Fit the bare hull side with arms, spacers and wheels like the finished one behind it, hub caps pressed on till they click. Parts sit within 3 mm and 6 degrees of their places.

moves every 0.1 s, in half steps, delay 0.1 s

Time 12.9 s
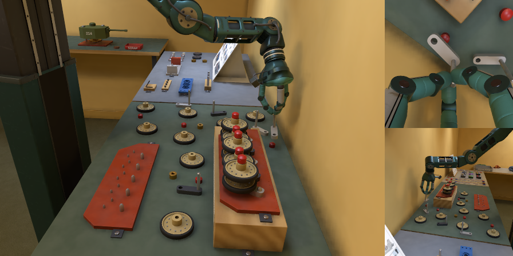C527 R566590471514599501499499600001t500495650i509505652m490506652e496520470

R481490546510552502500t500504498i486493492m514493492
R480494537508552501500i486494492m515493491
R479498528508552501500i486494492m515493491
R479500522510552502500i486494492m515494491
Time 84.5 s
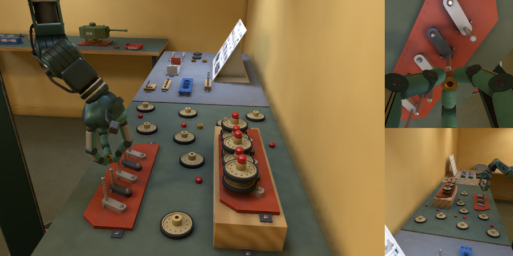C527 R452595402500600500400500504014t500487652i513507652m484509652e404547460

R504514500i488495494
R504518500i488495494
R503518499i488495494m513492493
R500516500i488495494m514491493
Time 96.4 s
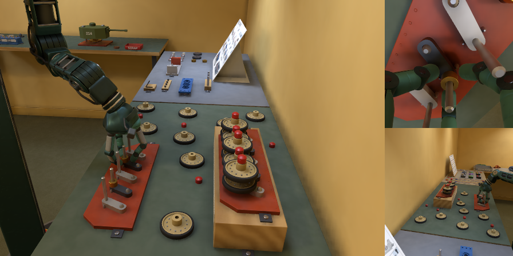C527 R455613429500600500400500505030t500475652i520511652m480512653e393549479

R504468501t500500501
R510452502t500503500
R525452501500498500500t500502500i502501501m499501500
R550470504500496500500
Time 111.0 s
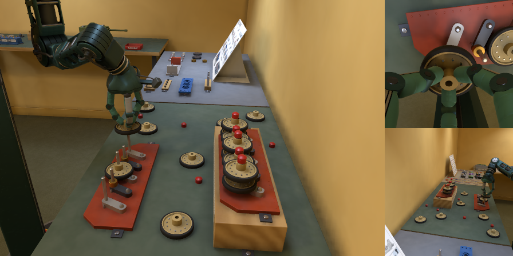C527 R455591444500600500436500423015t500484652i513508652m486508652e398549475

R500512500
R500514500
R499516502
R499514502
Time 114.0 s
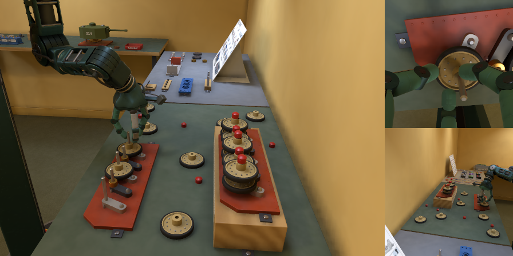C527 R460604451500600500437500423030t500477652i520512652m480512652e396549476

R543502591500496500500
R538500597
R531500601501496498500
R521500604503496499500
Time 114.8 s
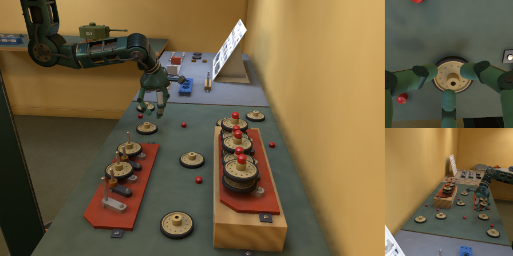C527 R470604495500600499442499419031t500476652i521512652m479512652e394549476

R479500603502496501500
R472500603503496499500
R465500600503496499500
R459502594
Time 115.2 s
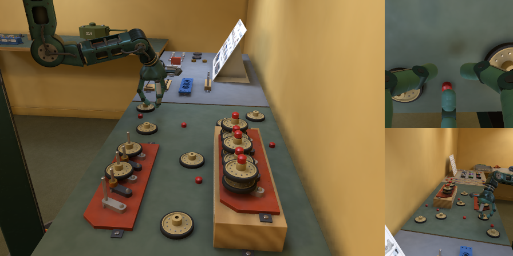C527 R464604517500600499444499417031t500476652i521512652m479512652e394549475

R455504588502496501500
R458510572
R470516546
R482516525
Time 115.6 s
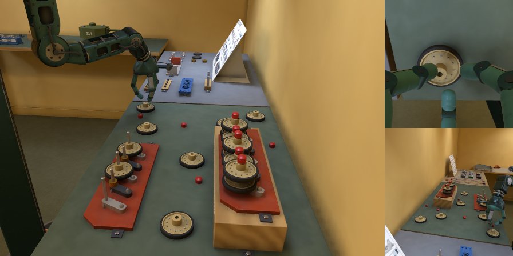C527 R455607533500600499446499416031t500476652i521512652m479512652e396549475

R492508510
hold
hold
R500510500
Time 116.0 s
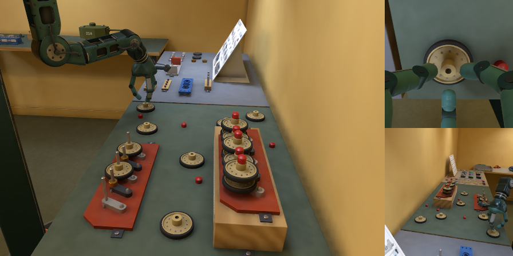C527 R454608534500600500446500416031t500476652i521512652m479512652e396549475

R500522500
R499528502
R499528502t500502500i498499500m502499500
R500520500t500504500i496498500m504498500
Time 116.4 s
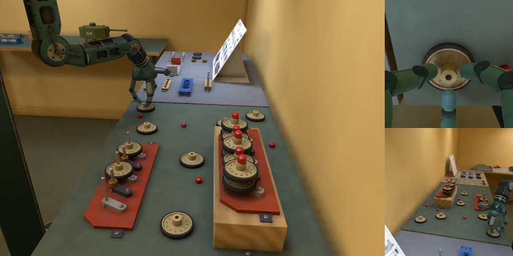C527 R454613534499600500446500416031t500476652i520512652m480512652e396549476

R500512500
Rt500504500i496498500m504498500
Rt500504500i496498500m504498500
Rt500504500i496498500m504498500
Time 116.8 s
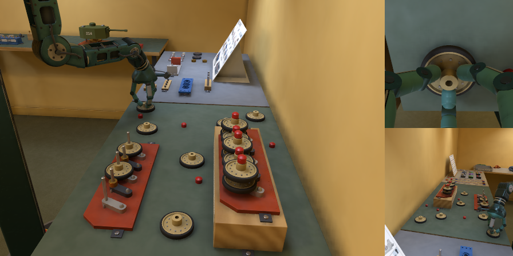C527 R454615534500600500446500416021t500482652i516509652m484509653e396549476

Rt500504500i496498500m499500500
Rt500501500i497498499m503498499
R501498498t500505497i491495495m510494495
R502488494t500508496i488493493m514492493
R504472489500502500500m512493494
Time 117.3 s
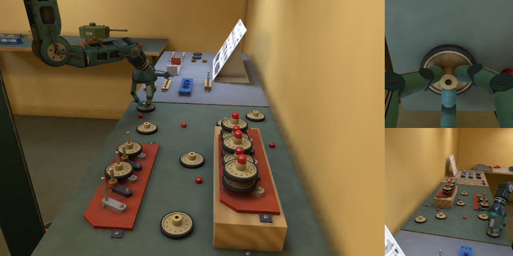C527 R455614534500600500446500416016t500483652i514508652m486508652e396549476

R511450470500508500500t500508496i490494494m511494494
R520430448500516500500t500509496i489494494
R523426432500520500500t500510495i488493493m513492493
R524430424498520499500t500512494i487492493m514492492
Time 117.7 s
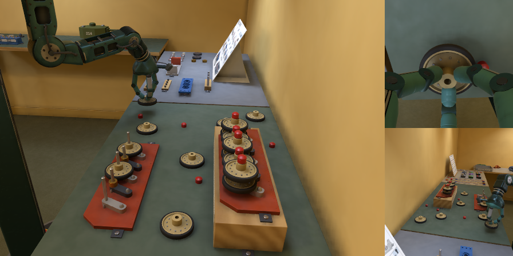C527 R458600524500600501437500422016t500483652i513508651m486508652e392549473

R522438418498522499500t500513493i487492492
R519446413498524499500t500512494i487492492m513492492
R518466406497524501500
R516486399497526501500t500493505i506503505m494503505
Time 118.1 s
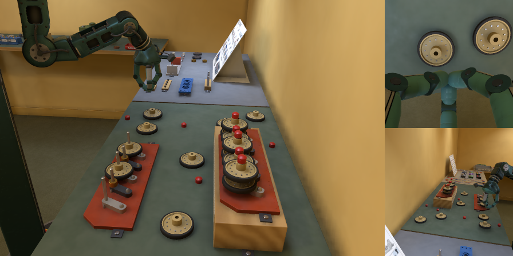C527 R463589505500600501425501434000t500491648i506504648m494504648e388548473

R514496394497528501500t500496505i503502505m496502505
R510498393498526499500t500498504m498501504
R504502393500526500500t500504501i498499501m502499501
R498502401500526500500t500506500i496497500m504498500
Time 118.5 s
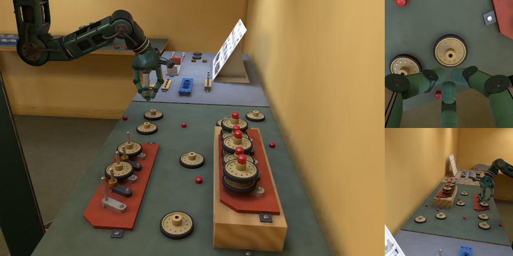C527 R465588481500600501413501451006t500488653i509505653m491505653e386548477

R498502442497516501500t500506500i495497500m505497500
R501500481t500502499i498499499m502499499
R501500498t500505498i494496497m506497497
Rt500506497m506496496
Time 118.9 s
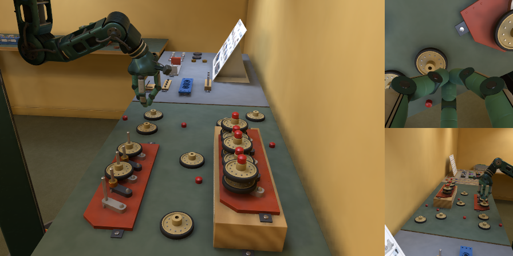C527 R464588474500600500410500457000t500492653i507504653m493504653e386548478

R500500500500500500500
R501500509500498500500m506497497
R501500520500496500500
R498500544500492500500t500501499i498499498m502499498
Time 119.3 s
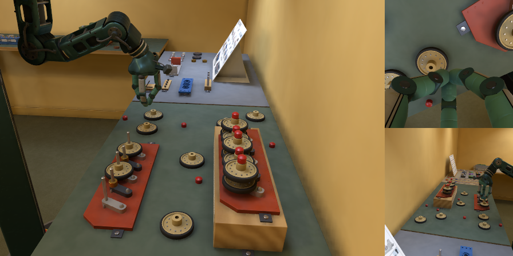C527 R464588476500600500410500456000t500492653i507504653m493504653e386548477

R500502570500486500500t500492499i506503499m494503499
R500512587500482500500t500485500i513507500m487507500
R500526592500482500500t500485500i513508500m487508500
R501542590502482501500
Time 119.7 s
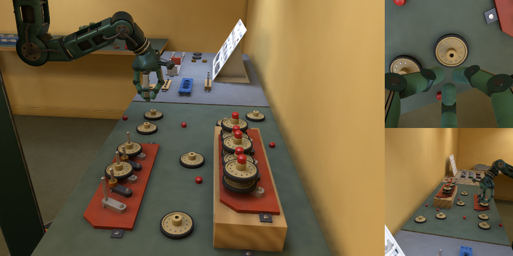C527 R464591493500600499416499445023t500479653i516509652m483510652e386548474

R500554585503484499500
R500558581501484498500
R499558577501484498500
R500546558503488499500
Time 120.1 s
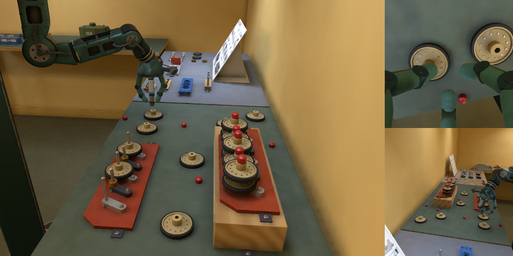C527 R464603511500600499424499435032t500476653i521512652m479512652e391549473

R501530537502494501500
R501514520
hold
hold
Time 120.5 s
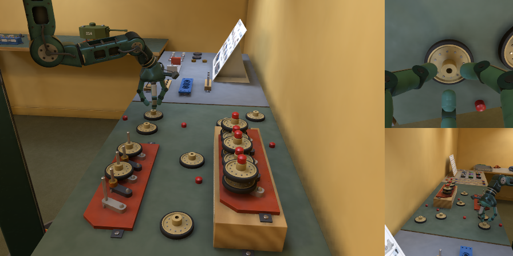C527 R464607517500600499426499433032t500475653i521512652m479512652e393549474

R499510497
R499522497
R500530500
R500530500t500503500i498499500m502499500
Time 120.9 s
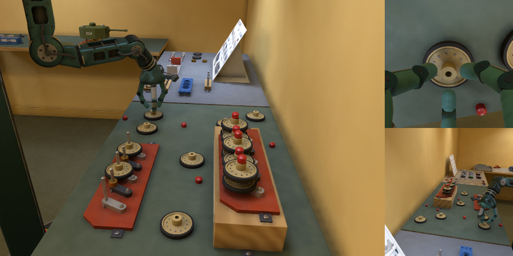C527 R464612516500600500426499433032t500475653i521512652m479512652e393549474

R500520500t500505500i496498500m503498500
R500510500t500505500i496498500m503498500
R500504500t500505500i496497500m504498500
Rt500505500i496497500m504498500
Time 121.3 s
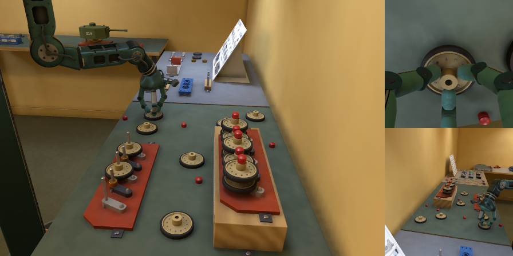C527 R464615516500600500426500433023t500481653i517510653m482510652e393549474

Rt500505500i496497500m504498500
Rt500500499i495497500m504498500
Rt500503498i496498498m504498498
R501498498t500508496i490494494m510494495
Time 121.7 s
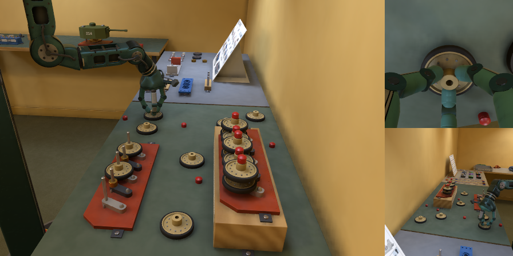C527 R464615516500600500426500433018t500483652i514508653m484509653e393549474

R500488494t500514494i485491490m515491491
R499470487501502498500i484491490m516491491
R496448464501508498500
R493430440500514500500
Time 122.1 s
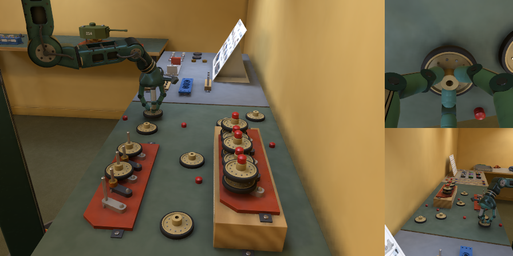C527 R464608512501600500424500435016t500485652i514508652m485509652e390549473

R489424426499518502500
R490428417499520502500
R490438411500522500500
R490448407500522500500
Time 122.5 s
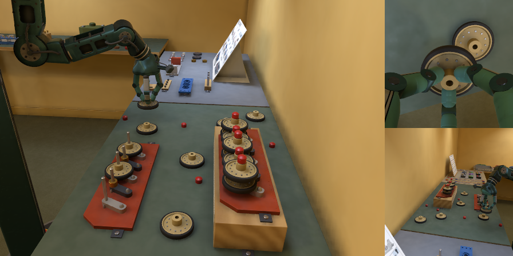C527 R462593495501600501415501447016t500485652i514508652m485509652e383548474

R488468400499524502500
R488488395497524501500
R487498391497526501500
R490500390499526502500
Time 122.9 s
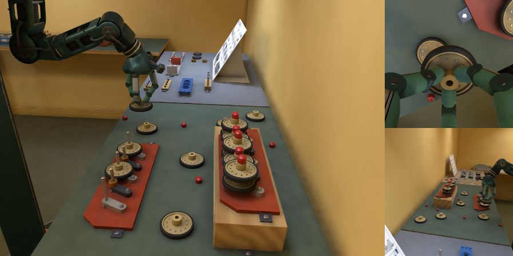C527 R459588472500600501407501464016t500485652i514508652m485509652e380547480

R490500390500526500500
R489502391498526499500
R489502391497526501500
R489502391497526501500
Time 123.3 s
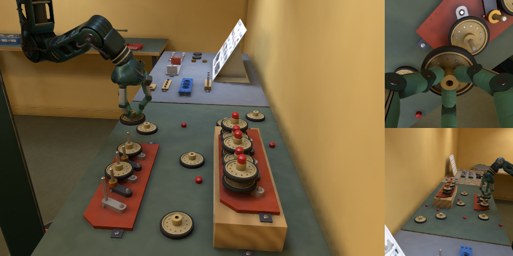C527 R456589448500600501401501483016t500485652i514508652m485509652e388548482

R490512400497522501500
R492524418499518502500
R496528447500512500500
R496524475498506499500
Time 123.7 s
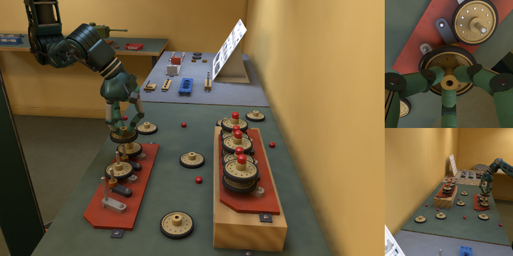C527 R455593431500600502400500496016t500485652i514508652m485509652e394549478

R499514491
hold
hold
R499500502
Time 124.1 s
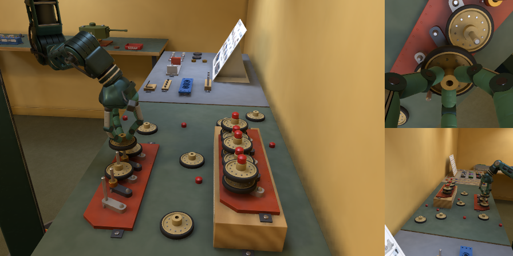C527 R454595430500600501400501497016t500485652i514508652m485509652e394549478

R499504502
R502508501
R502512501
R500514500
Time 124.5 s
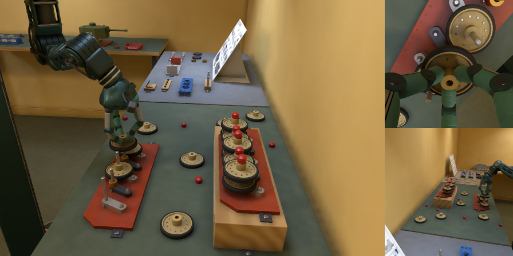C527 R455597430500600500400500497016t500485652i514508652m485509652e394549478

R500514500
R500508500
hold
hold
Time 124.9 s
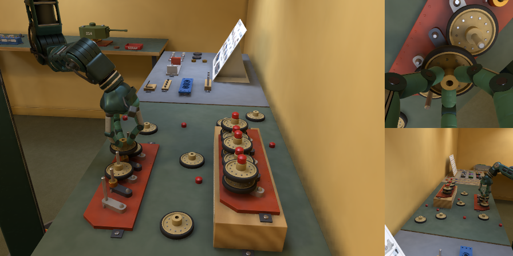C527 R455599430500600501400501497016t500485652i514508652m485509652e394549479

R500506500
R500514500
R500522500
R500530500t500509496i488493493m512493493
R498526499t500503499i496498498m504498498
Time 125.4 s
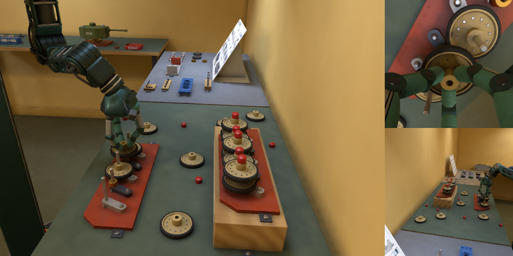C527 R455603430500600501400500497016t500485652i514508652m485509652e394549479

R498516499t500499500i501500500m499500500
R500506500t500499500m499501500
Rt500498500i501501500m499501500
Rt500498500i502501500m498501500
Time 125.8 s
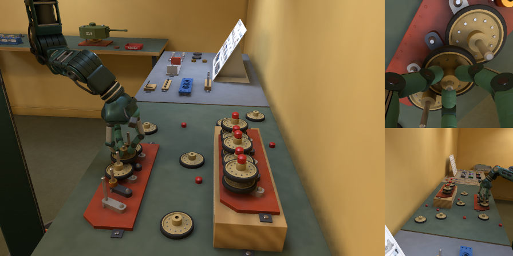C527 R455606430501600500400501497019t500483652i516509653m484510652e394549479

Rt500495500i504502500m496502500
hold
Rm498501500
R499494502
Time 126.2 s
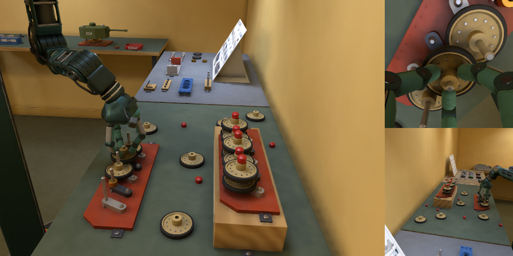C527 R455606430501600500400501497028t500478652i519511653m480511652e394549479

R499482502t500499500
R501464509t500498500i502501500m499501500
R503442520500498500500
R505442544500492500500
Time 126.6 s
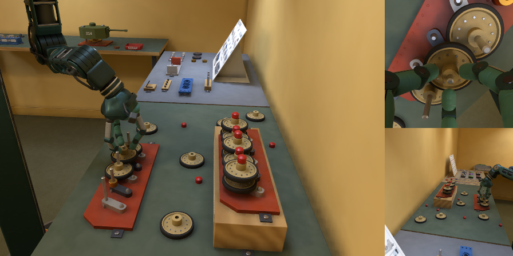C527 R455600431501600500400501497030t500477652i520512653m480512652e393549480

R510460572500484500500
R513480592499480502500
R512492600501476503500
R514500601502474501500
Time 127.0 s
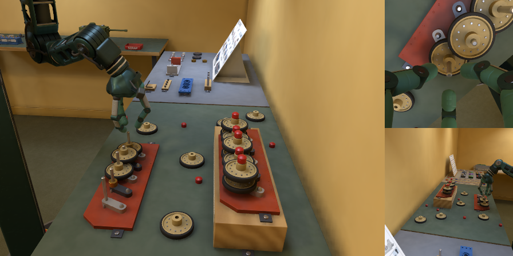C527 R457592448500600499401500485032t500476653i521512653m479512652e386548483

R516506602501472498500
R514516601501472498500
R511530596503472499500
R512546590502474501500
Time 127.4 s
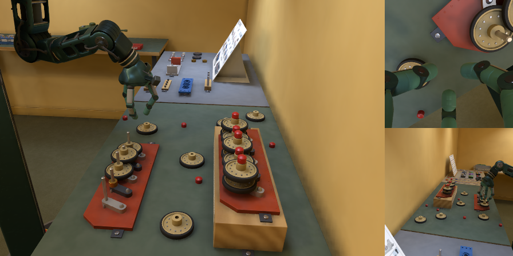C527 R460595470500600499407500464032t500476653i521512653m479512652e380547479

R512558581502478501500
R510552566501482498500
R507538543501488498500
R504524523503494499500
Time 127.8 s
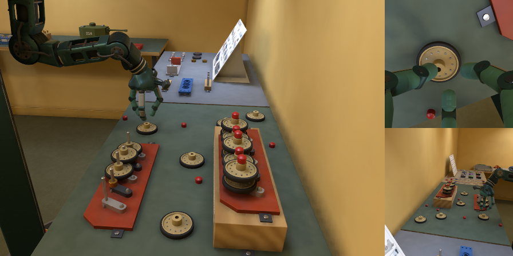C527 R462605486500600499413499450032t500476653i521512653m479512652e381547475

R501510509
hold
R500500500500500500500
hold
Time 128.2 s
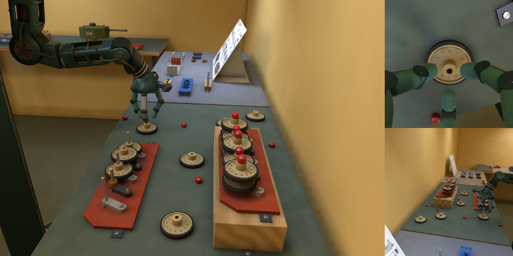C527 R462608488500600499414500449032t500476653i521512653m479512652e381547475

hold
R500512500
R498522499
R498528499
R498530499t500503500i497498500m502499500
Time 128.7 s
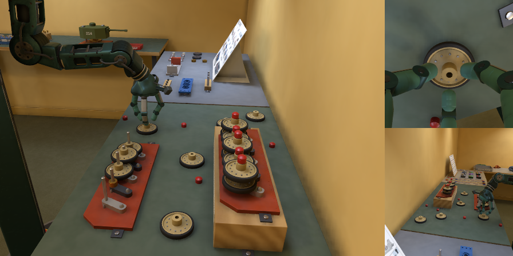C527 R462612488500600500414500449032t500476653i521512653m479512652e381547475

R500522500t500505500i495497500m504498500
R502512501t500505500
R500504500t500505500i495497500m504498500
Rt500505500i495497500m504498500
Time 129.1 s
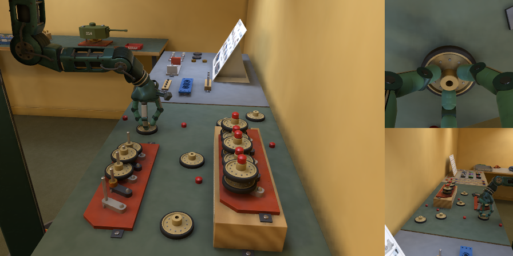C527 R462615488500600499414500449022t500482653i516509653m483510652e382548475

Rt500505500i495497500m504498500
Rt500501500i498499499m501499500
Rt500505497i492495495m507496496
R500498500t500510494i486492491m514492492
R501490498t500513493i483490489m517490490
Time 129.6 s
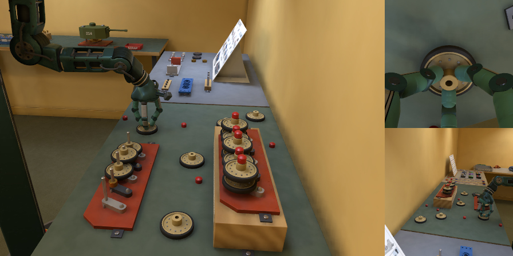C527 R462615488500600500414500449017t500484652i514508653m484509652e382548475

R500476496m516491491
R498452482i484491491
R495432466500502500500
R492428448500504500500
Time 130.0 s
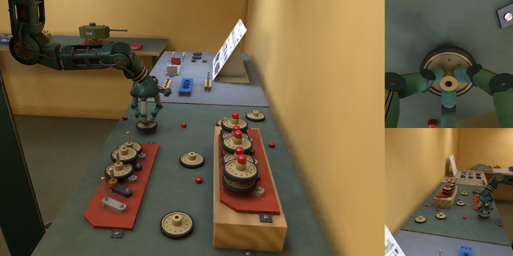C527 R462607485500600500414500449016t500484652i513508652m485509652e380547476

R489432432500506500500
R490438424499508502500
R489446419499508502500
R488462412499508502500
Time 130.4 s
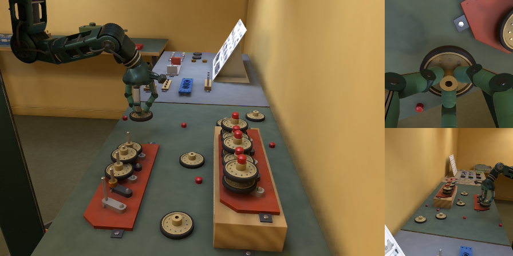C527 R459593470500600500412500453016t500484652i513508652m485509652e382548481

R488480406499508502500
R487494408500508500500
R488502419500506500500
R492508442497504501500
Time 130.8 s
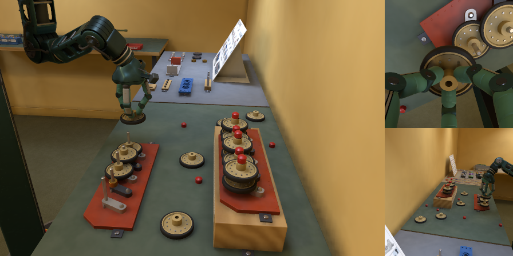C527 R456589450500600501409501459016t500484652i513508652m485509652e390548481

R496512464497502501500
R497508484
R500502496
hold
